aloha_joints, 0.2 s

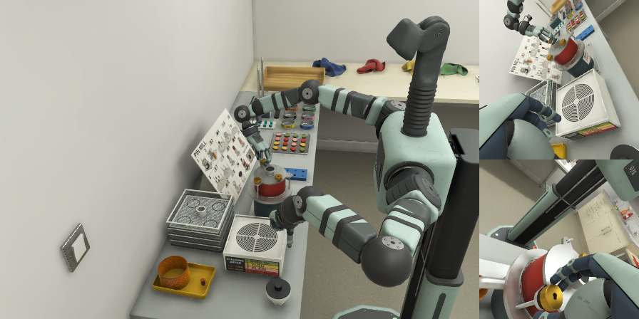R joints 103 23 11 45 -28 -93 -129, 529 -298 212, 0 1 -100, -78 63 0, 36, tips 13 15 104, 20 63 105, 5 63 105, -9 34 55. L joints 132 72 56 132 48 -13 -85, 389 197 293, 0 0 -100, -49 87 0, 41, tips 13 -2 104, 12 -76 106, 5 -37 63, -8 -34 56. Torso joints 817. Base. Camera 303 1048 1118, 19 -81 -55, -98 -20 -5
[2.303, 1.255, 0.970, 2.304, 0.843, -0.219, -1.490, 0.51, 0.013, -0.002, 0.104, 0.012, -0.076, 0.106, 0.005, -0.037, 0.063, -0.008, -0.034, 0.056, 1.804, 0.402, 0.183, 0.785, -0.484, -1.615, -2.246, 0.44, 0.013, 0.015, 0.104, 0.020, 0.063, 0.105, 0.005, 0.063, 0.105, -0.009, 0.034, 0.055, 0.817, 0.000, 0.000, 0.000]

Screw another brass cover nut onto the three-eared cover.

[2.310, 1.256, 0.973, 2.305, 0.848, -0.226, -1.485, 0.51, 0.013, -0.002, 0.104, 0.013, -0.075, 0.106, 0.005, -0.037, 0.063, -0.008, -0.034, 0.055, 1.769, 0.255, 0.027, 0.683, -0.604, -1.754, -2.559, 0.44, 0.013, 0.015, 0.105, 0.020, 0.064, 0.105, 0.005, 0.064, 0.105, -0.009, 0.034, 0.055, 0.815, 0.000, 0.000, 0.000]
